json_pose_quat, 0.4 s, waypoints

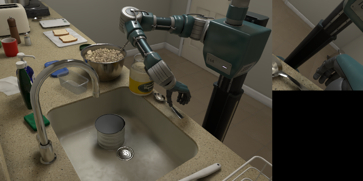R 309 -9 225, -8 7 -99, -100 1 8, 33, tips 15 23 124, 21 71 125, 4 71 125, -12 71 122, -27 74 109. Camera 942 525 824, -50 -66 -56, -82 57 7
{"arm": {"position": [0.309, -0.009, 0.225], "rotation": [0.003, 0.702, -0.711, -0.052], "gripper": 0.033, "thumb": [0.015, 0.023, 0.124], "index": [0.021, 0.071, 0.125], "middle": [0.004, 0.071, 0.125], "ring": [-0.012, 0.071, 0.122], "little": [-0.027, 0.074, 0.109]}}

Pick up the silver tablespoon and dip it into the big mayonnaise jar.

{"arm": {"position": [0.306, -0.008, 0.187], "rotation": [0.002, 0.701, -0.711, -0.052], "thumb": [0.015, 0.022, 0.124]}}
